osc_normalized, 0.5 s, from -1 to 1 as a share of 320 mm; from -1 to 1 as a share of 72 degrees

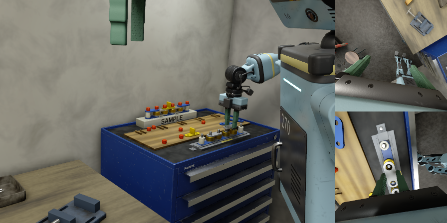R 191 -492 1025, -1 0 -100, -75 67 0, 27. L 440 362 1399, 0 0 -100, 0 -100 0, 110. Base. Camera 331 850 1418, 9 -96 -26, -99 -11 6

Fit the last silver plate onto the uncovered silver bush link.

[-0.001, 0.000, -0.040, 0.000, 0.000, 0.000, 0.99, 0.000, 0.000, 0.000, 0.000, 0.000, 0.000, -1.00, 0.000, 0.000, 0.000]
